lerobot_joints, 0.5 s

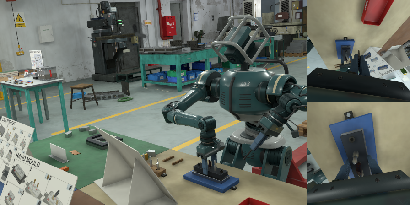R joints 74 2 -83 82 -105 93 -12, 428 68 58, -1 0 -100, 100 0 -1, 50. L joints 66 87 -58 122 104 -62 119, 423 287 209, 39 -47 -79, 91 5 42, 5. Torso joints 379. Base. Camera 1513 945 703, -65 -72 -23, -73 68 -9
{"right_j1.pos": 74.4, "right_j2.pos": 2.4, "right_j3.pos": -83.3, "right_j4.pos": 81.9, "right_j5.pos": -105.4, "right_j6.pos": 93.5, "right_j7.pos": -11.8, "right_grip.pos": 45, "left_j1.pos": 66.4, "left_j2.pos": 86.8, "left_j3.pos": -57.7, "left_j4.pos": 121.7, "left_j5.pos": 104.2, "left_j6.pos": -61.5, "left_j7.pos": 119.4, "left_grip.pos": 5, "t1.pos": 378.9, "forward.pos": 0.0, "left.pos": 0.0, "turn_left.pos": 0.0}

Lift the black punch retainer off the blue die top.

{"right_j1.pos": 75.2, "right_j2.pos": 2.4, "right_j3.pos": -82.7, "right_j4.pos": 82.4, "right_j5.pos": -104.9, "right_j6.pos": 94.3, "right_j7.pos": -11.5, "right_grip.pos": 36, "left_j1.pos": 66.4, "left_j2.pos": 86.9, "left_j3.pos": -57.8, "left_j4.pos": 121.9, "left_j5.pos": 104.2, "left_j6.pos": -61.4, "left_j7.pos": 119.4, "left_grip.pos": 0, "t1.pos": 379.4, "forward.pos": -0.1, "left.pos": 0.0, "turn_left.pos": 0.0}
